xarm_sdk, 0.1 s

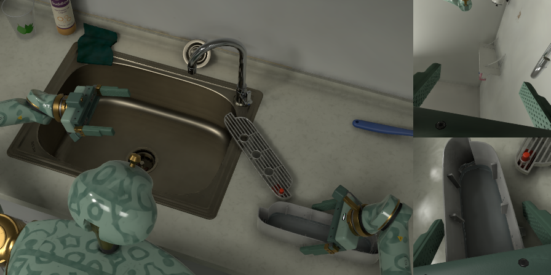R 452 -353 197, -2 71 -71, 100 2 0, 104. L 529 153 319, 9 -97 23, 100 9 -1, 106. Camera -300 -365 1614, 53 19 -83, 33 -94 0
right.set_servo_cartesian([452.0, -353.3, 196.7, -179.8, -44.9, 91.0])
right.set_gripper_position(800)
left.set_servo_cartesian([529.5, 153.1, 319.5, -2.8, 76.7, -87.7])
left.set_gripper_position(819)

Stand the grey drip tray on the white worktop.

right.set_servo_cartesian([452.1, -353.2, 197.8, -179.8, -44.9, 91.0])
left.set_servo_cartesian([529.5, 153.1, 319.4, -2.9, 76.7, -87.8])
